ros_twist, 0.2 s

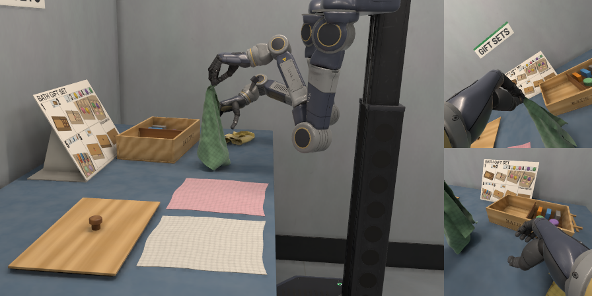R 416 -189 104, 11 58 -80, 99 1 14, 50, tips 15 14 124, 21 79 125, 4 79 125, -12 80 122, -28 81 109. L 429 41 298, 53 -10 -84, -85 -1 -53, 0, tips 14 -43 124, 22 -48 125, 6 -50 125, -13 -47 122, -28 -49 109. Base. Camera 262 1563 475, 9 -96 -26, -100 -10 2

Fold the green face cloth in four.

right_twist: {linear: {x: 0.000, y: 0.000, z: 0.000}, angular: {x: 0.00, y: 0.00, z: 0.00}}
right_gripper: {position: 0.050}
right_thumb: {thumb_x: 0.000, thumb_y: 0.000, thumb_z: 0.000}
right_index: {index_x: 0.000, index_y: 0.000, index_z: 0.000}
right_middle: {middle_x: 0.000, middle_y: 0.000, middle_z: 0.000}
right_ring: {ring_x: 0.000, ring_y: 0.000, ring_z: 0.000}
right_little: {little_x: 0.000, little_y: 0.000, little_z: 0.000}
left_twist: {linear: {x: -0.003, y: 0.002, z: -0.020}, angular: {x: 0.00, y: 0.00, z: 0.00}}
left_gripper: {position: 0.000}
left_thumb: {thumb_x: 0.000, thumb_y: 0.000, thumb_z: 0.000}
left_index: {index_x: 0.000, index_y: 0.000, index_z: 0.000}
left_middle: {middle_x: 0.000, middle_y: 0.000, middle_z: 0.000}
left_ring: {ring_x: 0.000, ring_y: 0.000, ring_z: 0.000}
left_little: {little_x: 0.000, little_y: 0.000, little_z: 0.000}
cmd_vel: {linear: {x: 0.000, y: 0.000}, angular: {z: 0.00}}
